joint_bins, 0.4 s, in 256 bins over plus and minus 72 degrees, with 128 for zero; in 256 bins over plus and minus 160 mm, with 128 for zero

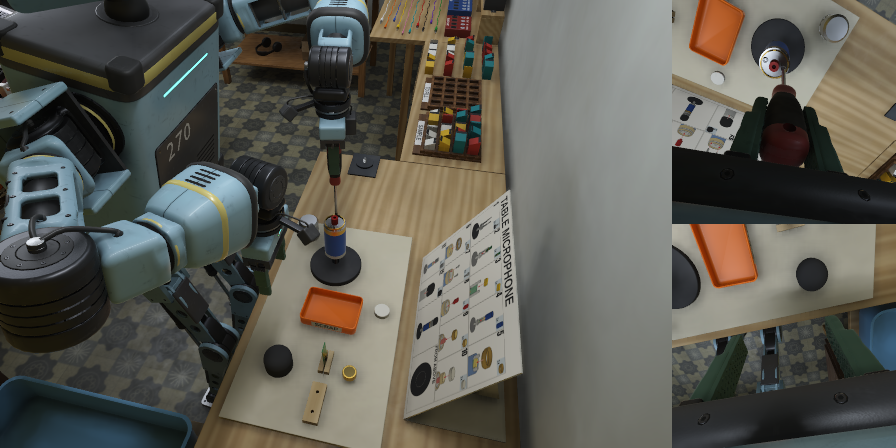R joints 119 53 -114 131 -89 76 -105, 335 -219 251, 0 -1 -100, 3 -100 1, 74. L joints 119 18 -101 106 -76 80 -82, 390 29 323, 1 0 -100, -23 97 0, 31. Torso joints 500. Base. Camera 582 -688 889, -18 68 -71, 97 24 -2

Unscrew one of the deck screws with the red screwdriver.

128 128 128 128 128 128 128 172 133 126 122 127 132 123 212 0 128 128 128 128
